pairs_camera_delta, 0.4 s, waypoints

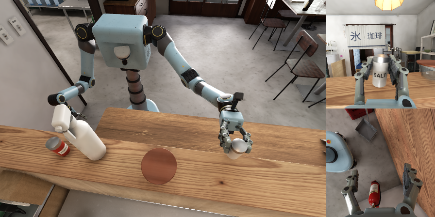R -575 117 1020, 21 74 64, -47 65 -60, 104. L 209 110 419, -21 56 -80, -98 -10 18, 40. Camera 1680, -1 -61 -79

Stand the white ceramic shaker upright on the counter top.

R: position x=+0 y=+0 z=+0 | L: position x=-7 y=+21 z=-4 rotation rx=-3.4 ry=-4.5 rz=+1.6 grip=-6
